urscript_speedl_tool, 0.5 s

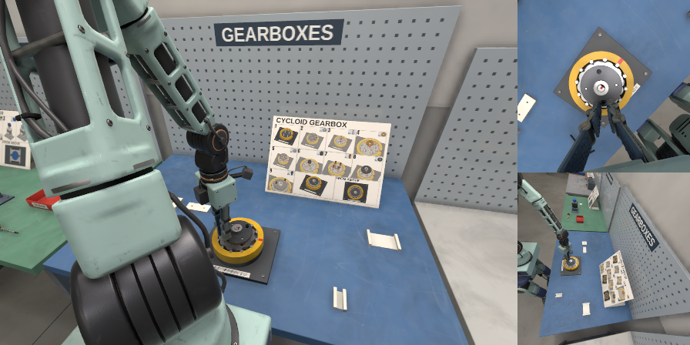R -112 484 459, 0 100 0, 62 0 -79, 14. Base. Camera 584, -2 54 84, 100 3 0

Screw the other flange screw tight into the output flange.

speedl(in_tool([0.000, 0.004, -0.001, 0.00, 0.01, -0.48]), a=5)
rq_move(255)
set_base([0.000, 0.000, 0.000])
